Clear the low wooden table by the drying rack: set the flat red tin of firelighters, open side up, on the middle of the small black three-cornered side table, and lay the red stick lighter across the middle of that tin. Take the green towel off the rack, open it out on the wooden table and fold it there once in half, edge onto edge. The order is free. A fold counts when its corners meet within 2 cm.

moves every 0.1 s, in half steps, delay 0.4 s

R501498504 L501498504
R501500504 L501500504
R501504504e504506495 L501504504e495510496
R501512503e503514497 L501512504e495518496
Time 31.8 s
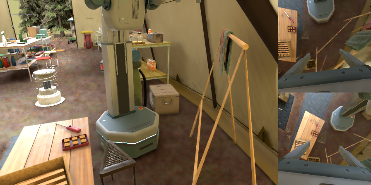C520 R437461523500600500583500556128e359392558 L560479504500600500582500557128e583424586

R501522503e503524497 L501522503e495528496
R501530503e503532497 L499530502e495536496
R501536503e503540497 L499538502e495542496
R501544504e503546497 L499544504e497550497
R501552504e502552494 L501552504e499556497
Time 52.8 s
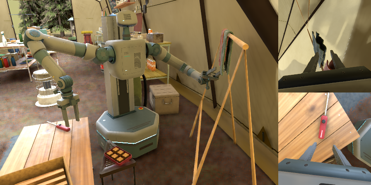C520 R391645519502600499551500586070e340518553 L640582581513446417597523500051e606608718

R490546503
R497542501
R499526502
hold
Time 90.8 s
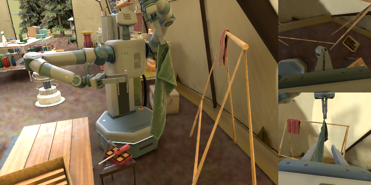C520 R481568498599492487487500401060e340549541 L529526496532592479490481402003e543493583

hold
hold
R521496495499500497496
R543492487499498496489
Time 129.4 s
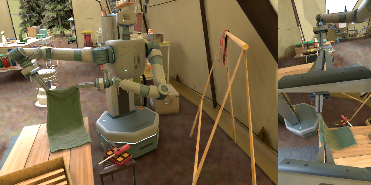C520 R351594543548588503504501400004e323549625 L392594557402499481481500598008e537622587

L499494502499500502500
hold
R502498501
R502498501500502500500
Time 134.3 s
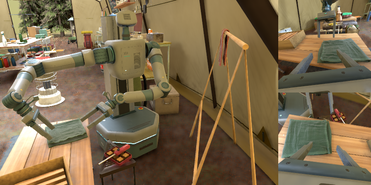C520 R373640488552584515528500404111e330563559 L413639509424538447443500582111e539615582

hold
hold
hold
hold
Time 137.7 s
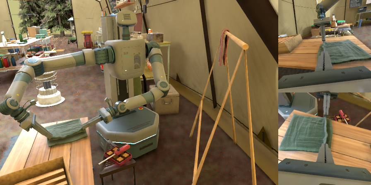C520 R371645485552582523541500409002e335558550 L409643506416526453452500587002e538614581

R490420535 L491420531
R499472508e499502502 L502472507499502502500
R511530481e513506469 L511530481500498500500
R518572460e524508445 L519574458500496500500
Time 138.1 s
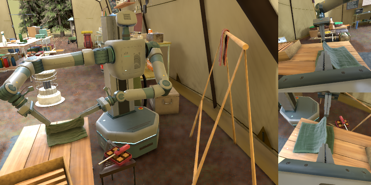C520 R368628492552582523541500409002e329557561 L407627513414527456455500589002e541610579

R521586452 L519586452500494500500
R519586452 L521588452500494500500
R520586454 L520586454500494500500
R517578457 L519578458500494500500
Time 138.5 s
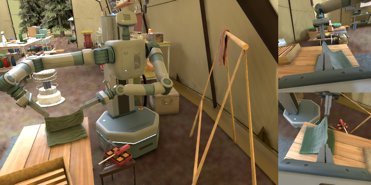C520 R368621495552582524541500409002e328557563 L406620514414526457456500590002e542608578

R514570465 L516570465
R512556472 L514556473
R511546481 L512546479
R510538484 L510538482
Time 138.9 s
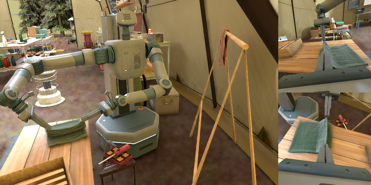C520 R371637486553581524541501409002e334558552 L410636506415526455453500588002e541610579

R507532487 L508532488
R505518491 L505520493
hold
hold
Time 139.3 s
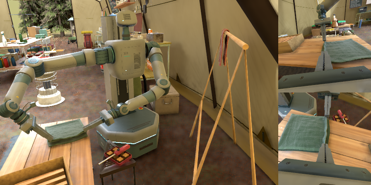C520 R374649481552582524541500409002e339558542 L412647500416526453451500587002e538608577

hold
hold
hold
R503498497500500500514 L503498499500500500514
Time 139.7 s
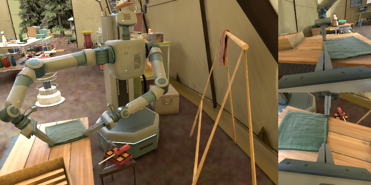C520 R375653478552582524541500409002e342558538 L413652498416526453451500587002e536606576

R505498493 L506498494
R503498486 L512498489
R500496483 L517496489
R497498484 L516498491
R498500487 L515500493
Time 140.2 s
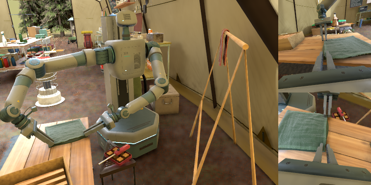C520 R375653478552582524541500409016e342558538 L414652498416526453451500587016e536606576

R498502493 L510502497
L504502499
R499500502
R501496503 L499496502
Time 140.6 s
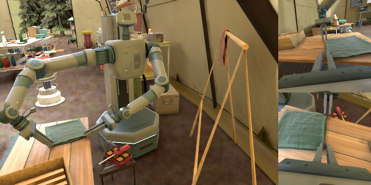C520 R375653475552582524541500409016e344559535 L416652495416526453451500587016e537603574

R502480505 L502480505
R503460510499500502517 L505460510500500500517
R508440520 L510442519
R514428532500500500540 L517428529498500499540
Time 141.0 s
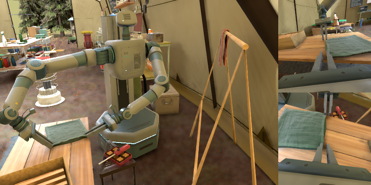C520 R374654474552582524541500409016e345559534 L417653495416526453451500587016e537602574

R521420548500500500540 L526420545498500499540e563528526
R527416561501500498540e452506576 L535414557500500500540e571530533
R530416566501500498538 L540416561499500502538e567524532
R529424563501500498527 L536422559499500502526e558518529
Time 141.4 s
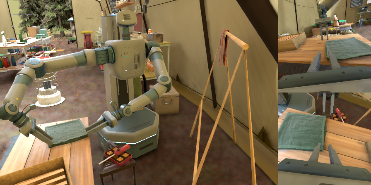C520 R375647476551582524541500409047e342558538 L418646497416527453451500587048e541602574

R524438553 L530438549e544510520
R518454540 L521452537
R510472525 L512472521
hold
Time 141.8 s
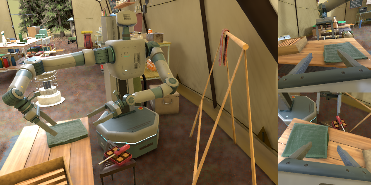C520 R380633486552582523541500409125e334558551 L424632506416527453451500587125e553608580

hold
hold
hold
hold
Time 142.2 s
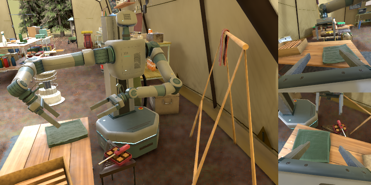C520 R383626492552582523541500409128e330559559 L428625512416526453451500587128e560610584

hold
hold
hold
hold
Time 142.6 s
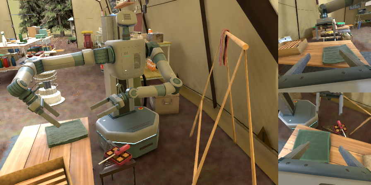C520 R383626493552582524541500409128e330559559 L428624512416526453451500587128e560610584

hold
hold
hold
hold
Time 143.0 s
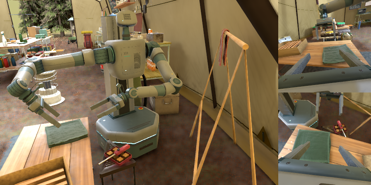C520 R383626493552582524541500409128e330559559 L428624512416526453451500587128e560610584

done
